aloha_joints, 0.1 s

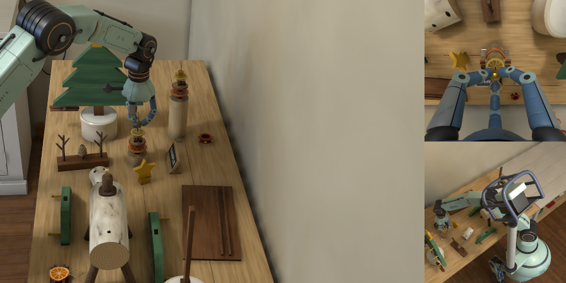R joints -42 36 78 -8 58 -14, 424 388 143, 0 0 -100, 51 86 0, 12, tips 0 -14 146, 12 7 146, -13 7 146. Torso joints 210. Base. Camera 312 -1148 1147, 18 80 -57, 98 -16 8
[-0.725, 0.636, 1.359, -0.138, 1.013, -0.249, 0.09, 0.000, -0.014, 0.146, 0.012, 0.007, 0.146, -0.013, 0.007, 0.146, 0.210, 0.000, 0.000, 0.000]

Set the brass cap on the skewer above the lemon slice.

[-0.724, 0.638, 1.372, -0.139, 0.998, -0.247, 0.00, 0.000, -0.002, 0.140, -0.002, -0.002, 0.137, 0.002, -0.001, 0.137, 0.210, 0.000, 0.000, 0.000]
